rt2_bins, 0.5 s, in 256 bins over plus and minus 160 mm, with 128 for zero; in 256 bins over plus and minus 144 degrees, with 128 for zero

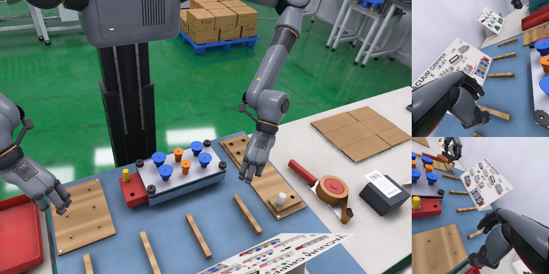R 425 -336 193, 0 1 -100, 82 57 0, 57, tips 17 10 123, 27 83 125, 6 83 125, -13 41 66. L 529 191 169, 1 -2 -100, -69 72 -2, 36, tips 17 -21 123, 26 -73 125, 6 -73 124, -13 -40 67. Base. Camera 937 -230 821, -62 39 -68, 46 88 9

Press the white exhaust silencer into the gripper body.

0 128 128 128 128 128 128 104 128 128 128 128 128 128 128 128 128 128 128 128 165 187 118 129 128 131 160 128 128 128 128 128 128 128 128 128 128 128 128 128 128 128
